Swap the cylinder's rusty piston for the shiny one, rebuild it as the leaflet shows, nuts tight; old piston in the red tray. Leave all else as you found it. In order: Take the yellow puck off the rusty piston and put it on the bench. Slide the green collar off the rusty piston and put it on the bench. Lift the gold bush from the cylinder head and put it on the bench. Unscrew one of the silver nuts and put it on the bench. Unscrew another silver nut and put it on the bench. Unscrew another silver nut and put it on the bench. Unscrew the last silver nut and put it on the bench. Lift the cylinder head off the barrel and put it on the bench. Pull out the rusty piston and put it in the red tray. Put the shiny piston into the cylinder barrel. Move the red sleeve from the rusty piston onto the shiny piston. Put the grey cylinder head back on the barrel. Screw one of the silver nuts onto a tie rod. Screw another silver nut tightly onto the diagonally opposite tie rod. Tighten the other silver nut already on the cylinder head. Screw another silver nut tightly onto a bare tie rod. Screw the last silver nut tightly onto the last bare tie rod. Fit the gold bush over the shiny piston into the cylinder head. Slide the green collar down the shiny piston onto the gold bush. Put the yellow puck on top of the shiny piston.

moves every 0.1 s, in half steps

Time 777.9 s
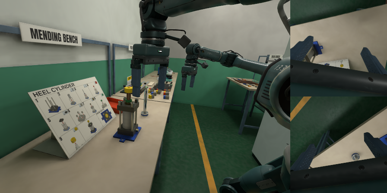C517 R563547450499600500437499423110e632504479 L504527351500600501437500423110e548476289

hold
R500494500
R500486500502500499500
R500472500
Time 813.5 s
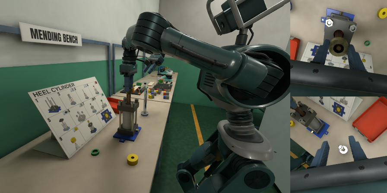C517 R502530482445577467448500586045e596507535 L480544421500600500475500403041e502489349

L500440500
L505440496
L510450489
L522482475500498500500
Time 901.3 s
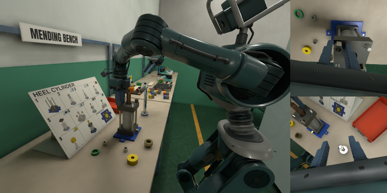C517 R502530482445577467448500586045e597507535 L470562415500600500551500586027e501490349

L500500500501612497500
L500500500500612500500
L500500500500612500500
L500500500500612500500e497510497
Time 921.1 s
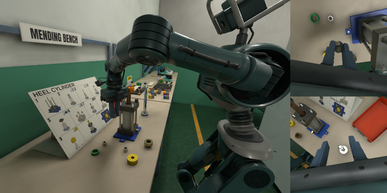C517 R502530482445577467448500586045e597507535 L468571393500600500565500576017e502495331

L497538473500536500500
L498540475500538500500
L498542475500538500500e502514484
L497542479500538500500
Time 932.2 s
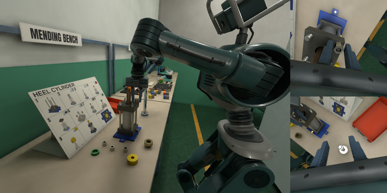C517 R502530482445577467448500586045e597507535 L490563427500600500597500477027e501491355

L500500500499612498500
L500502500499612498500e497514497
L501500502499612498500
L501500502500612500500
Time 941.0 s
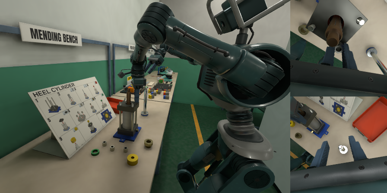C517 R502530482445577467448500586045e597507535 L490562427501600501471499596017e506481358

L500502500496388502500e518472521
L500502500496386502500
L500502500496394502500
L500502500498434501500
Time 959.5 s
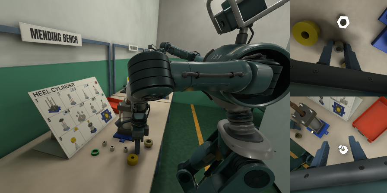C517 R502530482445577467448500586045e597507535 L495607384500600500498500600027e502512321

L500484500
L500464500
L498438501500502504500
L496416502500504509500
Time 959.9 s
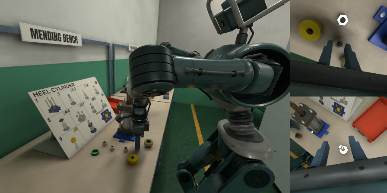C517 R502530482445577467448500586045e597507535 L495599384499600500499500600027e503508318

L494402507500506511500
L492394512500506511500e513438494
L488394518499506513500
L487396525499508513540
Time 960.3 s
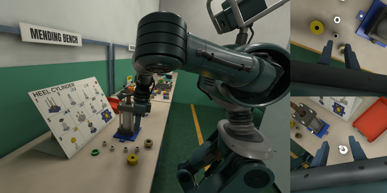C517 R502530482445577467448500586045e597506535 L493577386489599501503500600027e506495316

L484398533499508513540
L482402543500508515540
L479408553501508517540
L476412561503508516540e504452549
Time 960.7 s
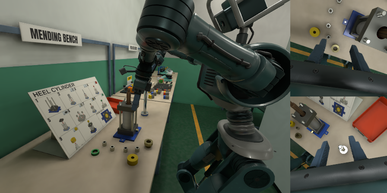C517 R502530482445577467448500586045e597506535 L490555395478598502510500600059e507485321

L471420569503508516540
L470434576503508516539
L471458578504510518500
L472490571503510521500
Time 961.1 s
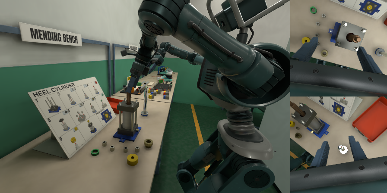C517 R502530482445577467448500586045e597506535 L484541411467594505516500599095e507478334

L477532556504510520500
L481568541506510519500
L489588525505508517500
L495590513503506512500e484534524
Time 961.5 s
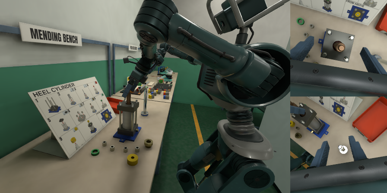C517 R502530482445577467448500586045e597506535 L479553420454588510522500597107e504483343

L500580504502504505500e488530518
L500562500502502504500
L502546499
L500528500
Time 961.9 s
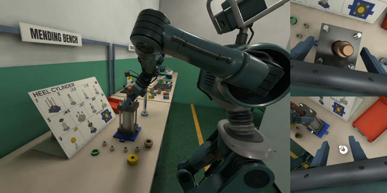C517 R502530482445577467448500586045e597507535 L479567421451587512524500597107e502489346

L500514500
hold
hold
L500500500500500500460
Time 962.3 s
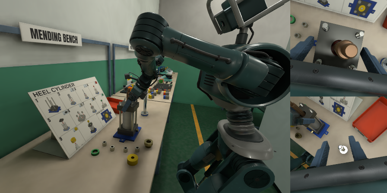C517 R502530482445577467448500586045e597507535 L479569421451587512524500597107e501490347

L500500500500500500460
L500500500500500500460
L500500500500500500460
L500500500500500500490
L500500500500500500490
L500500500500500500490
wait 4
L500488500
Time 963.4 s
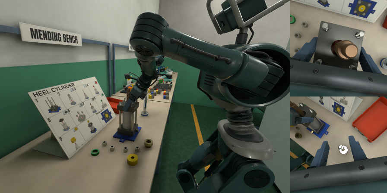C517 R502530482445577467448500586045e597507535 L479569421451587512524500597088e501490347

L500474500
L498452501
L501436502
L503428501
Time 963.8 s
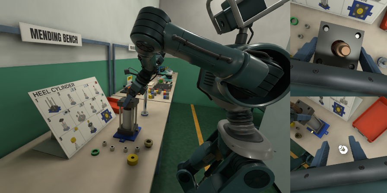C517 R502530482445577467448500586045e597507535 L479561421452587512524500597088e502486345

L502430499
L500434500e514468492
L500438500e514468492
L500436500e514470492
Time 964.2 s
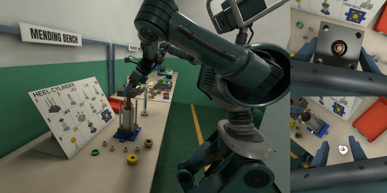C517 R502530482445577467448500586045e597506535 L479548421452587512524500597088e505480342

L500436500e514474492
L499432498e516474491
L499430494e516474486
L498438481e514478477
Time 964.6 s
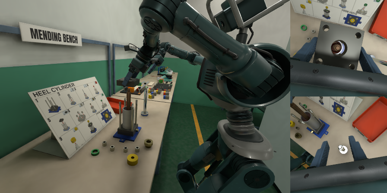C517 R502530482445577467448500586045e597507535 L479535420452587512524500597088e508475340

L494458466e511488465
L488492447e507504447
L485526430e504518435
L483550422e504528429
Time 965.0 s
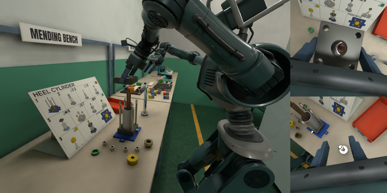C517 R502531482445577467448500586045e597507535 L476533410452587512525500597088e510475329

L483558420e506534428
L484562419e508540429
L484560419e513540429
L484560418e518542431
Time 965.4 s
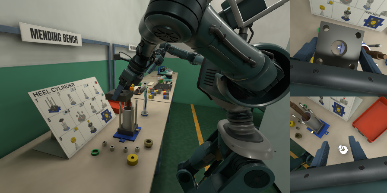C517 R502530482445577467448500586045e597506535 L472547392451587512524500597088e511484313

L484560418e523542433
L484560419500500500500e527544436
L485560421e530540439
L486564423e530540448
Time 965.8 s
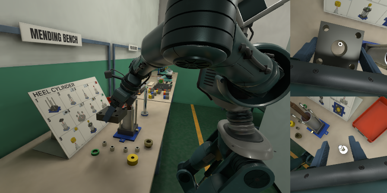C517 R502530482445577467448500586045e597507535 L468562374452587512524500597088e517494299

L486568428500500500500e530550450
L486574434e527558458
L489580446
L492586458e509552485
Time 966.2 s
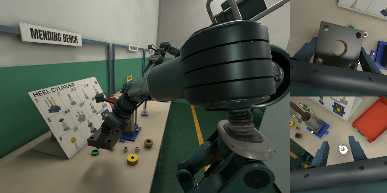C517 R502530482445577467448500586045e597507535 L464580360452587512524500597088e522505291

L495592469
L499586483
L502576495
L503552501
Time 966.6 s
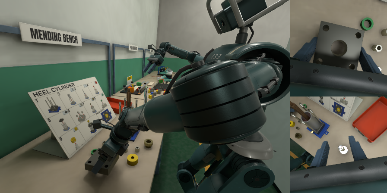C517 R502530482445577467448500586045e597506535 L463600355452587512524500597088e521514292

L503530503
L502514504
L501510502
L501504502
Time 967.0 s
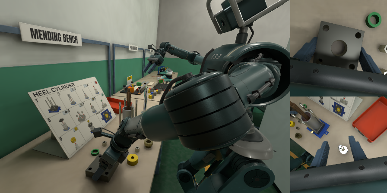C517 R502530482445577467448500586045e597506535 L463606355451586512524501597088e519517293

hold
hold
L502496499500500500500
hold
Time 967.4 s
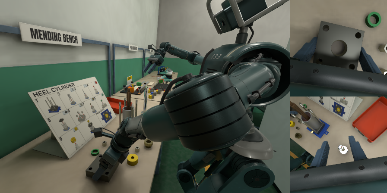C517 R502530482445577467448500586045e597506535 L463606355451586512524501597088e519518293

hold
hold
L502494499
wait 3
R499500498 L501494502500500500519
R497502488 L498500501
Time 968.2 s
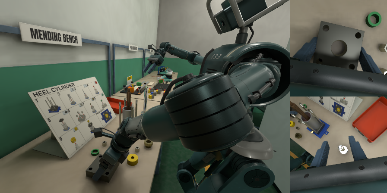C517 R502530482445577467448500586045e596506535 L463605355451586512524501597093e520517293

R491504475499500503500 L502502499
R480508450496500506500 L502496499501500497500
R470510426495500509500 L502482499
R465514410495500509500 L501460502502506504500
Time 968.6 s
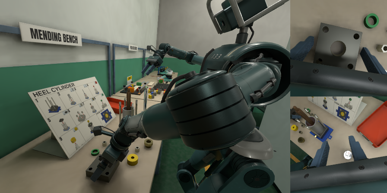C517 R498532471442574465448500586045e590506534 L463603355452587512524500597107e520517292

R464514402493500510500 L501442506503512512500
R462514399492500512500e422492475 L504440520505518517500
R463516400494500511500 L513452534507524521469
R460514399494500511500 L519464548510526524500
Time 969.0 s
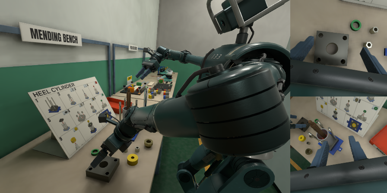C517 R490535450437567462448500585045e572505528 L465591359444580522537500593103e525514287

R463514405494500511500 L527478556512524523500e507508495
R471510423493500510500 L523486549510520518500
R479508446496500506500 L519490538507516512500
R483504457498500505500 L516490532507512510500e507518495
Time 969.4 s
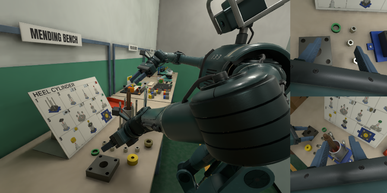C517 R483538433433562459448500585045e558507520 L469588370438570536550500586076e526516287

R484506459498500505500 L514492533508512509500e515540494
R486508463496500506500 L514494531508512509500e526558489
R489514470 L514494527506510508500e534568487
R490516478497500503500 L513492525506510508500e536570493
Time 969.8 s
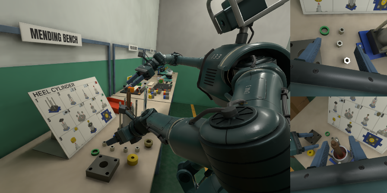C517 R480540425431559458448500585045e551509515 L472586376437563544557500582076e531527285

R492518482498500505500 L510492524506510508500e537566495
R494520481498500505500 L511492526506510508500e533562501
R492522482 L515490529508510509500e535560504
R494536487499500503500 L520488541512514512500e543574509
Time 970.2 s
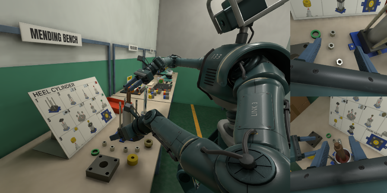C517 R479544421429556457448500586045e548514513 L475585382437557552564500577076e538541285

R498548495497500503500 L528484553515520515500e548580516
R500548500 L533482560519524518500e545572522
R500536500 L534480564520526520500e534556522
R500520500 L535480565521526517500e525548526
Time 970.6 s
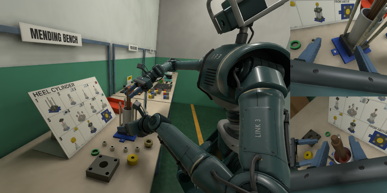C517 R478553420428554457448500586045e549520512 L482581394441542569576500565076e547556289

L535480565522524515500e518544527
L530484554518520512500e512534523
L523490538512516508500e507522516
L512494519507508506500
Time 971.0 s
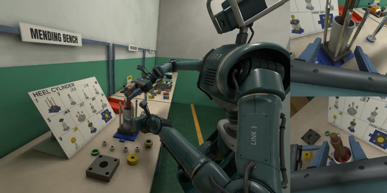C517 R478554420428554457448500586045e549521512 L488578406450527582585500553076e550564294

R500500500 L505498507
hold
hold
L492502508
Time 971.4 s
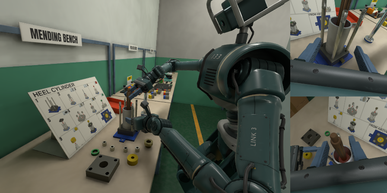C517 R478554420428554457448500586045e549521512 L489577407450526583586500552076e551565295

L488506516
R499500498 L481510530e488522532
L477512536e489530544
L477508536e491530545
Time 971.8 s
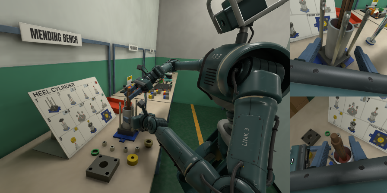C517 R478554420428554457448500586045e549521512 L485579413450526583586500552076e548569301

L479504531e493528540
L483500525e495522533
L489500520e496516526
R500498500 L494500511e497508514
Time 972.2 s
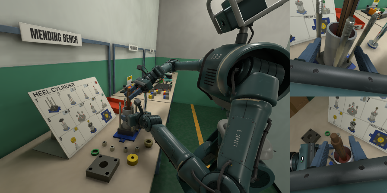C517 R478554420428554457448500586045e548521512 L481580418450526583586500552076e547574309

Le500502504
hold
R500500500500500500460 L500500500500500500460
R501500502500500500460 L500500500500500500460
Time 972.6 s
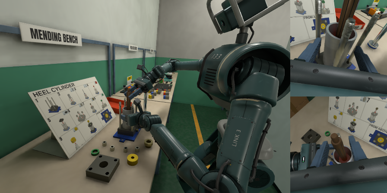C517 R478554420428554457448500586044e549521512 L481580419450526583586500552074e547574309

R500500500500500500460 L500500500500500500460
R500500500500500500465 L500500500500500500460
L501500502500500500490
L501500502500500500490
